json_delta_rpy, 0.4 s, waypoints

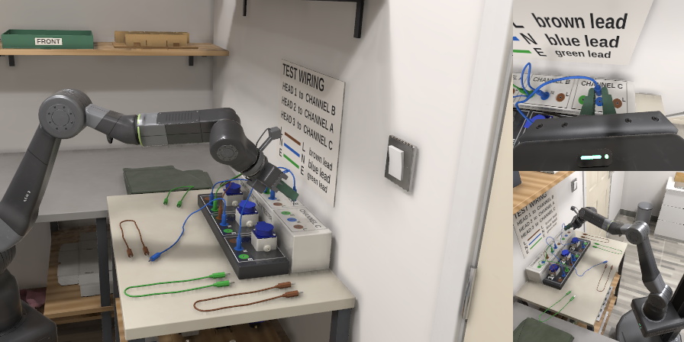R 557 -562 170, 70 -32 -64, -41 -91 2, 12. Base. Camera -481 -1269 636, 75 59 -31, 63 -78 4

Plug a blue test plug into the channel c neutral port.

{"arm": {"position": {"x": 4.1, "y": -1.9, "z": -12.0}, "rotation": {"roll": 0.2, "pitch": -0.1, "yaw": -0.5}, "grip": 0.00}}
